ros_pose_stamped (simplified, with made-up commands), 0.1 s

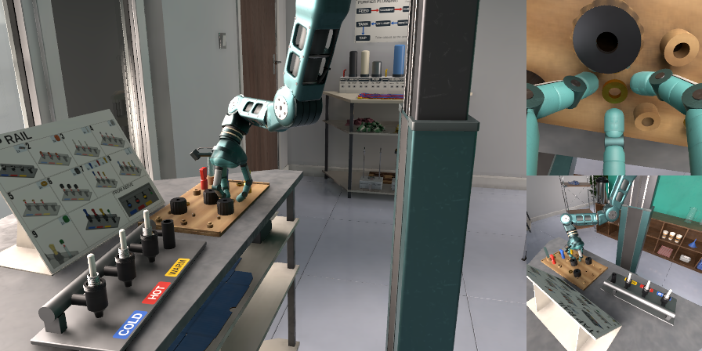R 358 -219 23, 0 0 -100, -41 -91 0, 32, tips 0 -24 153, 21 12 152, -21 12 152. Base. Camera 43 930 439, 18 -94 -29, -98 -18 -3
pose: {position: {x: 0.3583, y: -0.2189, z: 0.0234}, orientation: {x: -0.977, y: 0.212, z: 0.000, w: 0.001}}
gripper: {position: 0.0316}
thumb: {thumb_x: 0.0000, thumb_y: -0.0242, thumb_z: 0.1526}
index: {index_x: 0.0211, index_y: 0.0122, index_z: 0.1523}
middle: {middle_x: -0.0205, middle_y: 0.0119, middle_z: 0.1524}
base: {forward: 0.0000, left: 0.0000, turn_left: 0.000}

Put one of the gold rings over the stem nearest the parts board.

pose: {position: {x: 0.3583, y: -0.2189, z: 0.0223}, orientation: {x: -0.977, y: 0.212, z: 0.000, w: 0.001}}
thumb: {thumb_x: 0.0000, thumb_y: -0.0235, thumb_z: 0.1526}
index: {index_x: 0.0214, index_y: 0.0118, index_z: 0.1522}
middle: {middle_x: -0.0215, middle_y: 0.0119, middle_z: 0.1524}
